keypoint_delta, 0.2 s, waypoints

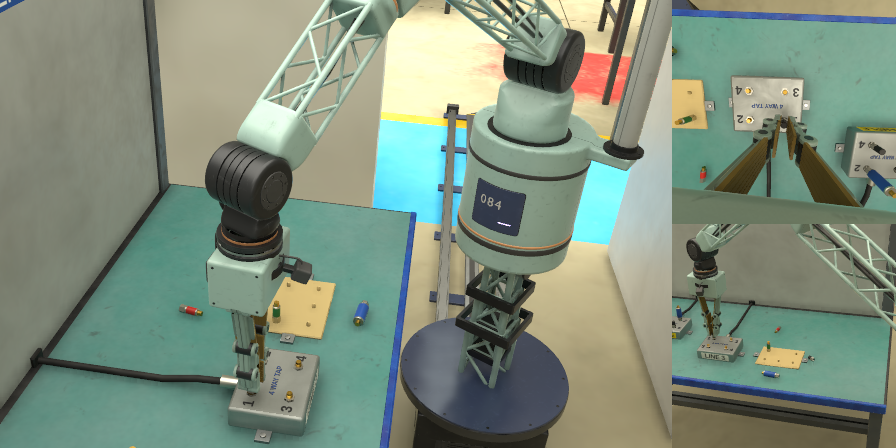R -90 808 854, 0 100 0, -25 0 -97, 12. Base. Camera 1771, 3 53 85, 100 -5 0

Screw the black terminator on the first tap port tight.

R500500500504500486497500515 B500500500
